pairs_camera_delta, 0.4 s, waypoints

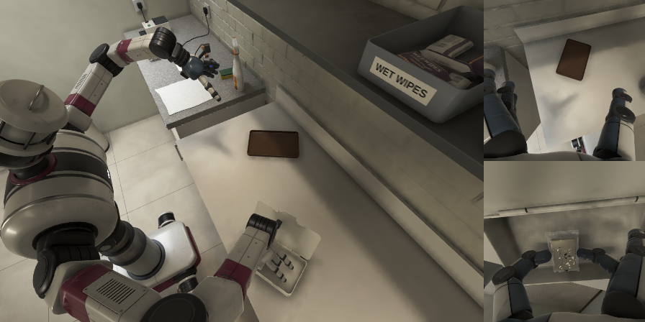R 70 323 801, 8 61 79, 80 44 -41, 36, tips 0 -28 129, 23 97 134, 0 26 131, -23 97 134. L -96 -296 908, 69 37 62, 13 78 -61, 126, tips 0 88 139, 23 -101 130, 0 -86 141, -23 -86 140. Camera 864, -7 -60 -79

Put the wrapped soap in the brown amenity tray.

R: position x=-15 y=-40 z=-60 rotation rx=-0.3 ry=-0.4 rz=+0.3 grip=-15 thumb thumb_x=+0 thumb_y=+5 thumb_z=-2 index index_x=+0 index_y=-8 index_z=+6 middle middle_x=+0 middle_y=-7 middle_z=-3 ring ring_x=+0 ring_y=-8 ring_z=+6 | L: position x=+0 y=+0 z=+0 thumb thumb_x=+0 thumb_y=+1 thumb_z=-1 index index_x=+0 index_y=+1 index_z=+0 middle middle_x=+0 middle_y=+0 middle_z=+0 ring ring_x=+0 ring_y=+0 ring_z=+0
